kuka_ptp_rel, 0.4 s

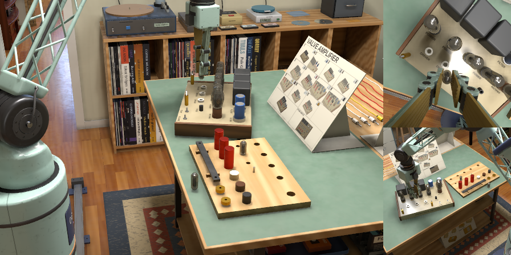R joints -36 32 97 -1 52 23, 655 455 166, -1 -2 -100, 24 -97 2, 19. Torso joints 32. Camera 233 -1270 809, 19 87 -45, 98 -22 0

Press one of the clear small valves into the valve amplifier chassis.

PTP_REL {A1 -2.41, A2 5.31, A3 -6.88, A4 0.03, A5 1.56, A6 2.38}
GRIP(0.0)
